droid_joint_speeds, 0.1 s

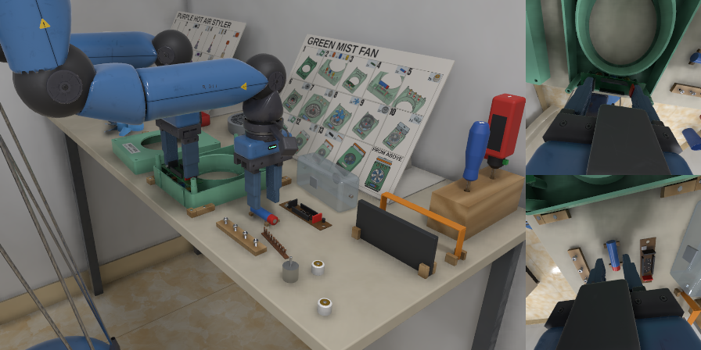R joints 5 0 90 0 -90 -94, 430 -247 44, 0 0 -100, 100 -2 0, 34. L joints -45 7 86 0 -93 44, 363 -66 68, 0 0 -100, -2 -100 0, 71. Torso joints 765. Base. Camera -55 -854 451, 57 71 -42, 78 -62 0

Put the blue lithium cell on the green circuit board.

[0.00, 0.01, -0.02, 0.00, 0.00, 0.00, 0.64, -0.03, 0.02, -0.07, 0.00, 0.05, 0.03, 0.36, 0.000, 0.000, 0.000, 0.00]
